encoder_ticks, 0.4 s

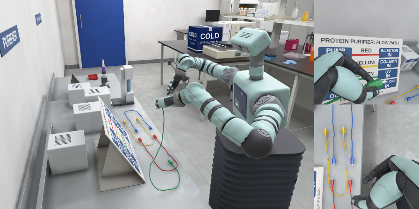R joints 54 83 -25 131 -118 93 -30, 448 -210 1090, 53 72 -44, -4 -50 -87, 16, tips 13 19 104, 13 59 105, 5 37 62. L joints 64 78 -34 123 -123 63 -92, 507 146 1156, 15 -81 -56, -95 -27 14, 3, tips 13 -28 104, 14 -49 106, 5 -38 54. Torso joints 243. Base. Camera 554 1143 1582, -3 -92 -39, -100 3 1
2666,2996,1761,3539,703,3105,1711,16,13,19,104,13,59,105,5,37,62,2780,2937,1661,3449,646,2764,1005,3,13,-28,104,14,-49,106,5,-38,54,243,0,0,2048

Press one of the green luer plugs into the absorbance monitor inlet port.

2682,2986,1744,3540,688,3124,1729,16,13,19,104,13,59,106,5,37,62,2789,2940,1665,3449,656,2772,1002,0,14,-32,102,14,-43,103,5,-37,55,243,0,0,2048
